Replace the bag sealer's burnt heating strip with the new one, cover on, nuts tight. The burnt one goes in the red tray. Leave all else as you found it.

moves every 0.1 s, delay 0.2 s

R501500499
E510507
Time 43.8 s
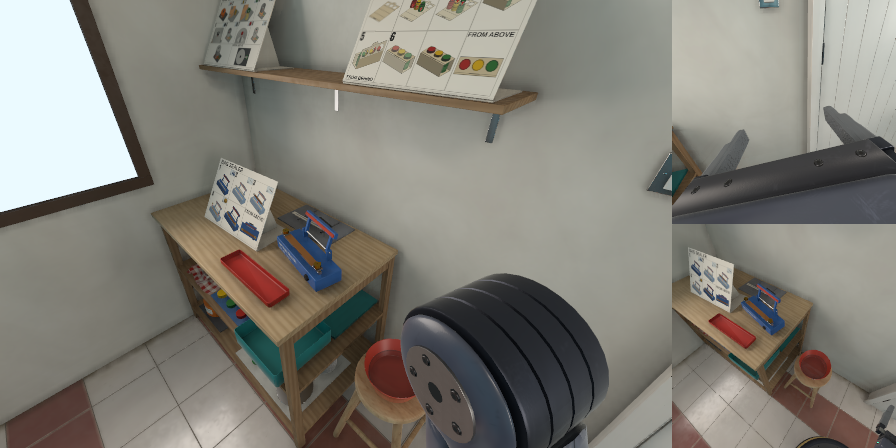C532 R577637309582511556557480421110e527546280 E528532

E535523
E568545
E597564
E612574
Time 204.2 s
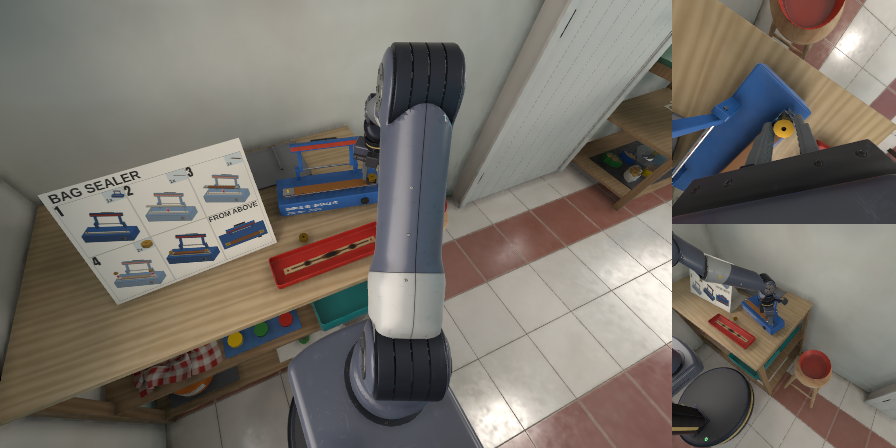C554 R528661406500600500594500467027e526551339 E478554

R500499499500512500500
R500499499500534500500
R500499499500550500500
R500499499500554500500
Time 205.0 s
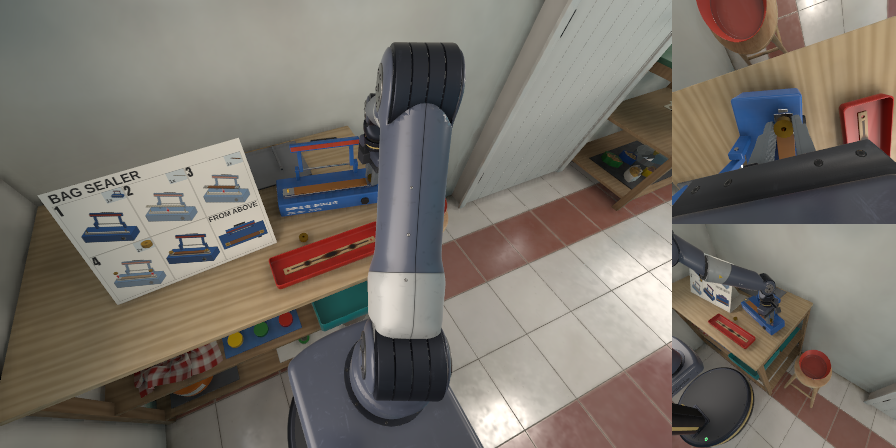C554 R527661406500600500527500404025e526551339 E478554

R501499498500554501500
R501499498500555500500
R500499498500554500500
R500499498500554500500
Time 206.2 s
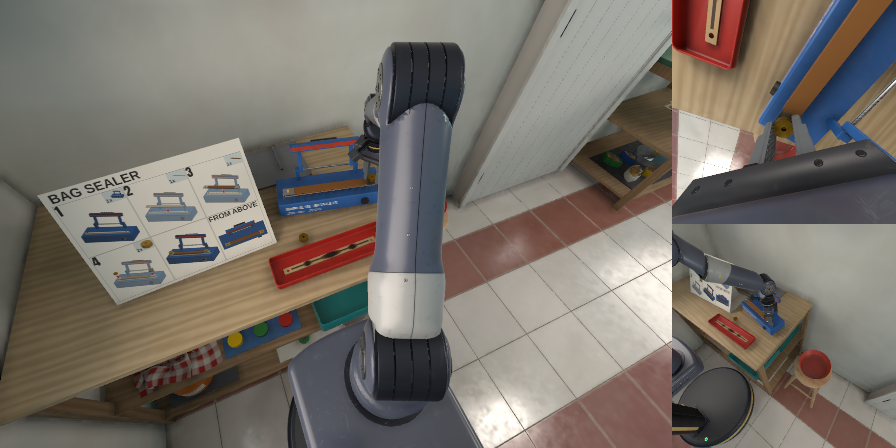C554 R528661406501600500418500558025e526550339 E478554

R499499498500555501500
R499499498500555501500
R499499498501553501500
R499499498501554501500
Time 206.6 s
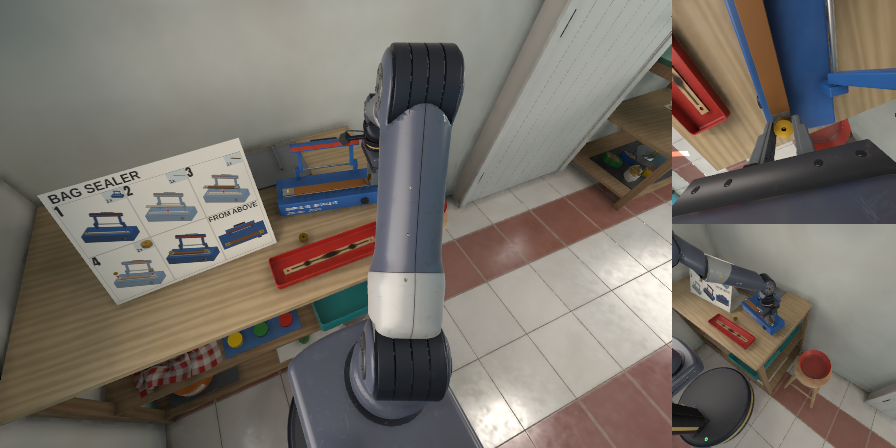C554 R528661406501600499488501599025e526551339 E478554

R499499498501554501500
R499499498501554501500
R499499498501554501500
R499499499501555500500
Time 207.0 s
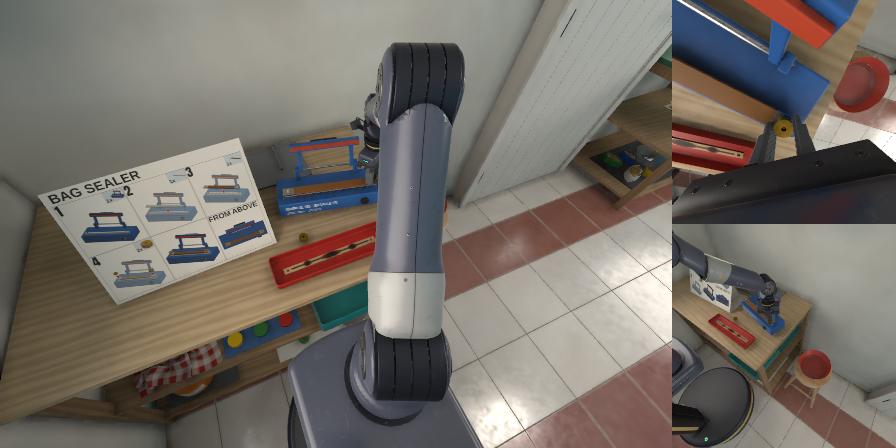C554 R528661406500600500564500577025e526551339 E478554

R499499499500541500500
R499499499500519500500
hold
hold
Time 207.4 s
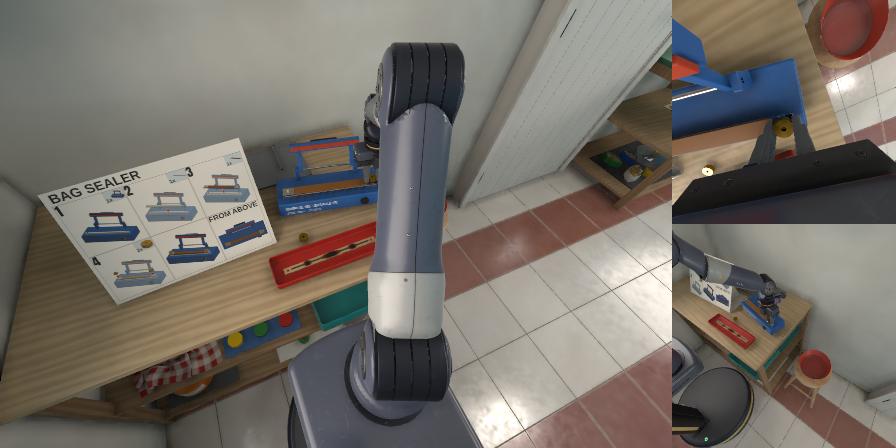C554 R528661406500600500598500520025e526551339 E478554

R500499499500500500515
R500499499500500500510
hold
hold
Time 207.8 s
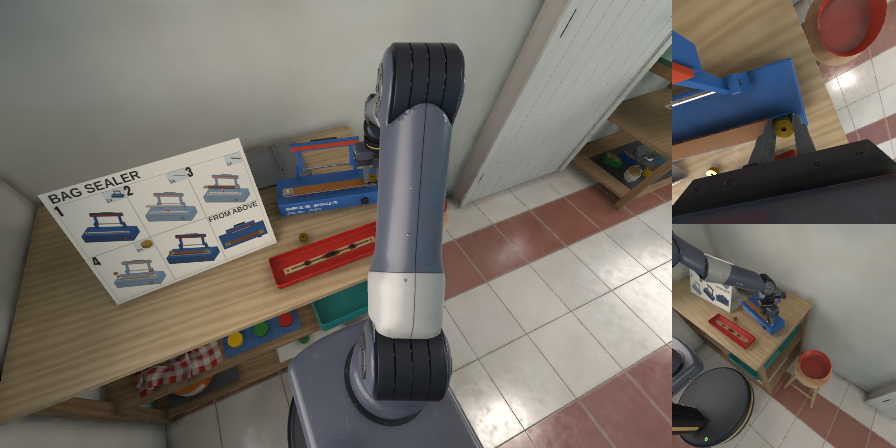C554 R527661406500600500598500518031e526551339 E478554

R500499499500496500500
R500499499500478500500
R500500499500459500500
R500500499500450500500
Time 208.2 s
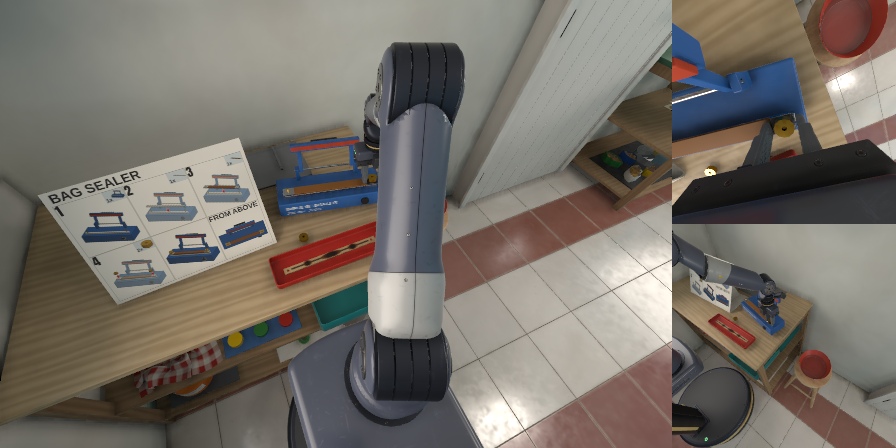C554 R527661406500600500597500524035e526551339 E478554

R500499499500448500500
R500499499500449500500
R501499499500448500500
R501500500500447500500
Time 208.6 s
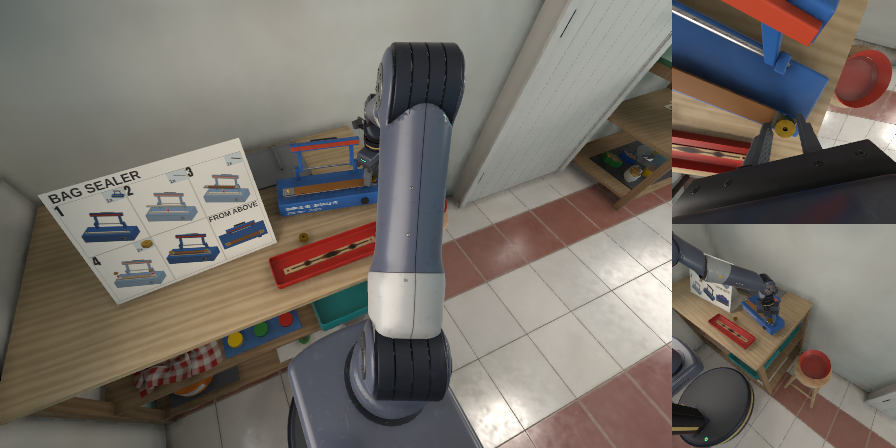C554 R527661406500600500555500583035e526550339 E478554

R500499500500448500500
R500499499500449500500
R500499499500449500500
R500500499500448499500
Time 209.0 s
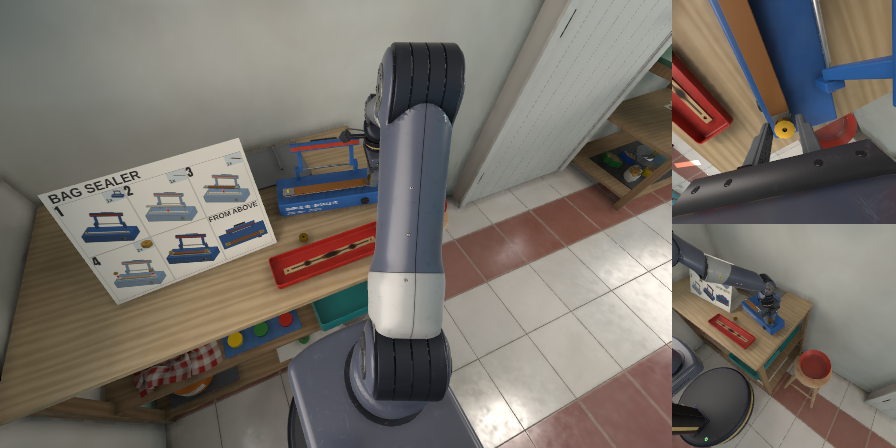C554 R527661406500600500470500595035e526550339 E478554

R500500499500447499500
R500499499500447500500
R501499500500448500500
R501499500500449500500
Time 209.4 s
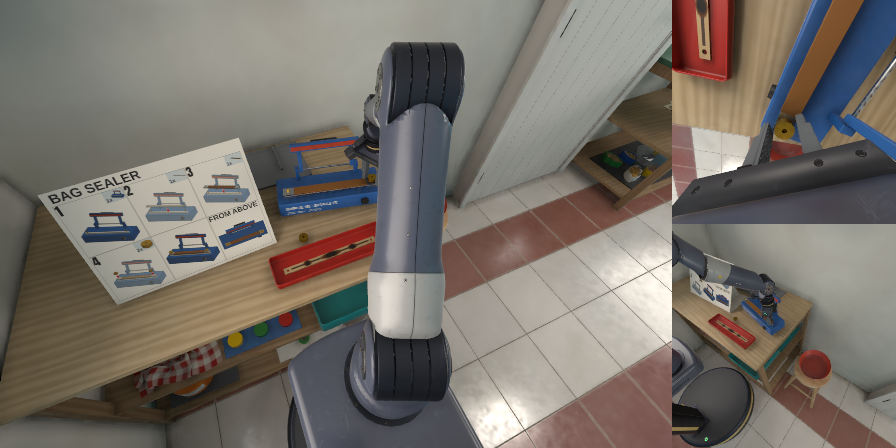C554 R527662406500600500416500554035e526550339 E478554

R500499499500453500500
R500499499500471500500
R500500499500489499500
hold
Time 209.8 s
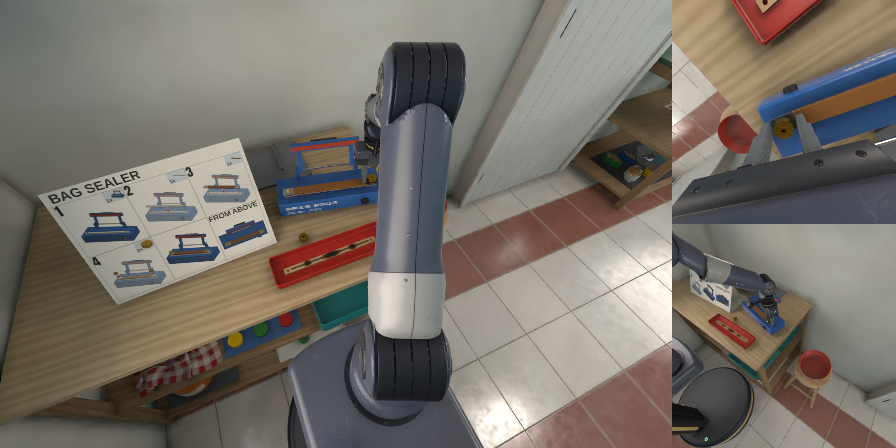C554 R527661406500600500401500486035e526550339 E478554

hold
R501499499500501500465
hold
hold
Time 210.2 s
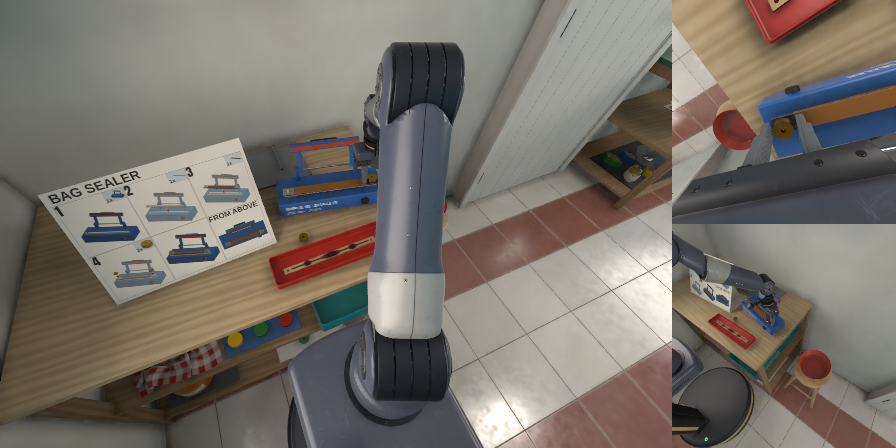C554 R527662406500600500402500482034e526550339 E478554

hold
R499499499500503501500
R499499499500520501500
R500499500500538500500
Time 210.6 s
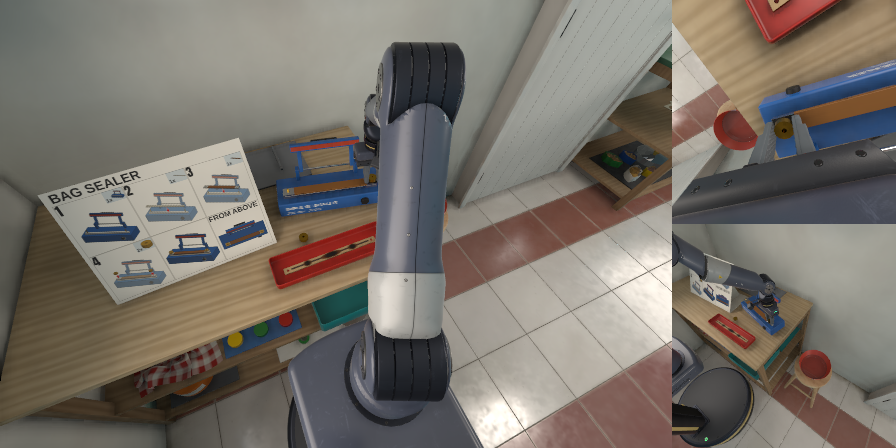C554 R528662406500600500402500483026e526550339 E478554

R500499500500546500500
R500499500500547501500
R500499499501547501500
R500499499501548500500
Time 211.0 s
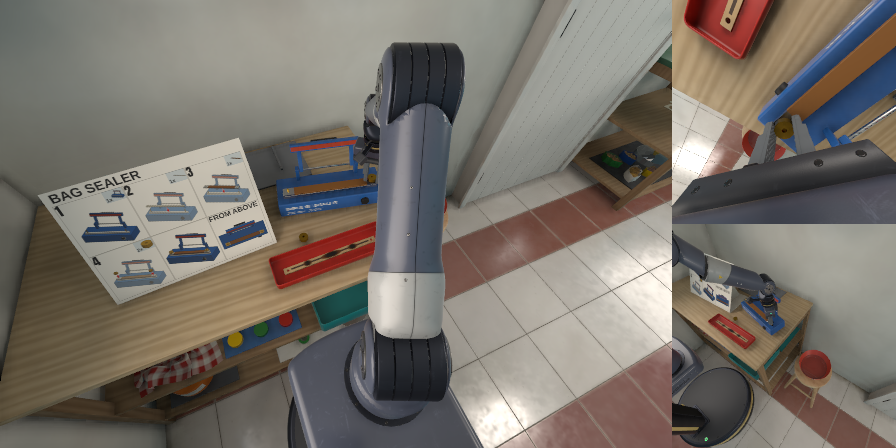C554 R527662406500600500407500537025e526551339 E478554

R500499499500547500500
R500499499500547501500
R501499499501547501500
R501499499501548501500
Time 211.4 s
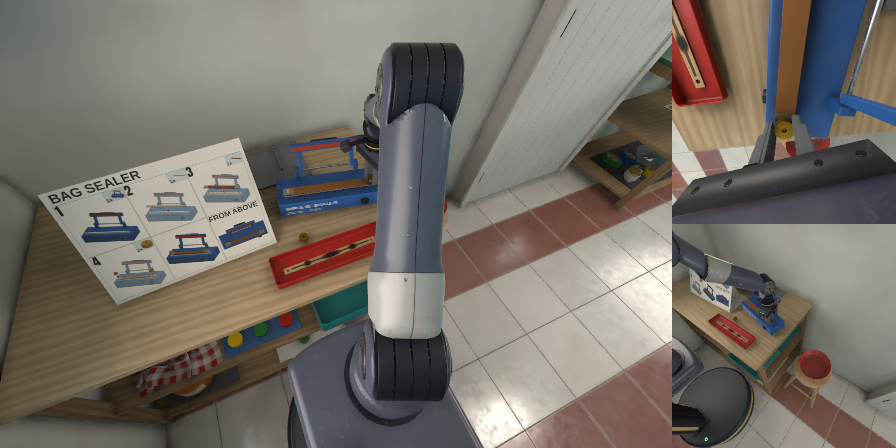C554 R527662406500600500455501589025e526551339 E478554

R501499499500548500500
R501499498500548500500
R501499498500548500500
R501499498500545500500
